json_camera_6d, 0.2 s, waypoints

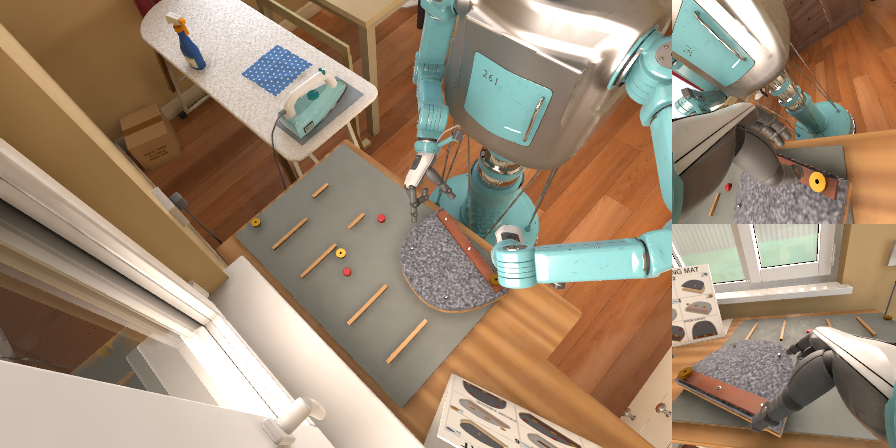R 246 -44 1061, 47 84 27, -85 51 -13, 72, tips 15 -12 123, 15 105 124, 6 44 75. L 382 75 959, 12 46 88, -19 88 -44, 42, tips 15 -18 124, 24 -75 125, 6 -75 125. Base. Camera 1043, -12 -46 -88
{"right": {"position": [0.246, -0.044, 1.061], "rotation": [0.250, 0.168, -0.954, -0.848, 0.513, -0.132], "gripper": 0.072, "thumb": [0.015, -0.012, 0.123], "index": [0.015, 0.105, 0.124], "middle": [0.006, 0.044, 0.075]}, "left": {"position": [0.382, 0.075, 0.959], "rotation": [0.973, 0.116, -0.199, -0.194, 0.879, -0.437], "gripper": 0.042, "thumb": [0.015, -0.018, 0.124], "index": [0.024, -0.075, 0.125], "middle": [0.006, -0.075, 0.125]}, "base": [0.000, 0.000, 0.000]}

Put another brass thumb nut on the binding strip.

{"right": {"position": [0.246, -0.044, 1.061], "rotation": [0.250, 0.168, -0.954, -0.848, 0.513, -0.132], "gripper": 0.071, "thumb": [0.015, -0.012, 0.123], "index": [0.016, 0.106, 0.124], "middle": [0.006, 0.043, 0.075]}, "left": {"position": [0.382, 0.075, 0.959], "rotation": [0.973, 0.116, -0.199, -0.194, 0.879, -0.436], "gripper": 0.042, "thumb": [0.015, -0.018, 0.124], "index": [0.024, -0.076, 0.125], "middle": [0.006, -0.076, 0.125]}, "base": [-0.003, 0.016, -0.077]}
